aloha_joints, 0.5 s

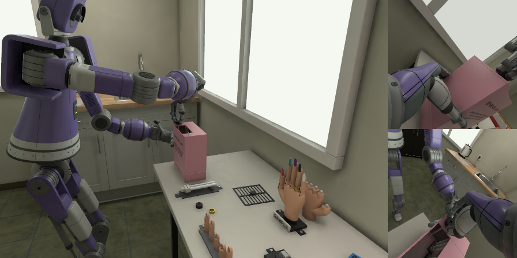R joints 87 3 -81 54 110 -78 -76, 465 102 237, 0 0 -100, -52 85 0, 18, tips 16 28 124, 24 61 125, 6 61 126, -10 42 56. L joints 20 9 5 65 106 -53 -19, 493 111 113, 15 -98 -8, -99 -15 0, 96, tips 15 14 122, 20 -107 124, 4 -100 126, -13 -100 123. Torso joints 524. Base. Camera 336 -1073 607, 16 93 -33, 99 -17 0
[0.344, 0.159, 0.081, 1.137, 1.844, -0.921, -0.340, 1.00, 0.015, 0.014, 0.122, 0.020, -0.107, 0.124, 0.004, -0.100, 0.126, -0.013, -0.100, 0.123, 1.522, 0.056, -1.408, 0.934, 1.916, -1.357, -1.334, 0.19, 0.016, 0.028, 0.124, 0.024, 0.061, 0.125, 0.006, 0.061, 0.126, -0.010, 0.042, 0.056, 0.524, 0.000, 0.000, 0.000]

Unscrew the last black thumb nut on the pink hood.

[0.345, 0.161, 0.081, 1.131, 1.844, -0.921, -0.338, 0.91, 0.015, -0.011, 0.127, 0.021, -0.096, 0.127, 0.005, -0.088, 0.126, -0.013, -0.097, 0.124, 1.555, 0.291, -1.549, 1.426, 1.584, -0.886, -0.348, 0.25, 0.015, 0.024, 0.124, 0.024, 0.064, 0.126, 0.006, 0.063, 0.126, -0.010, 0.041, 0.056, 0.525, 0.000, 0.000, 0.000]
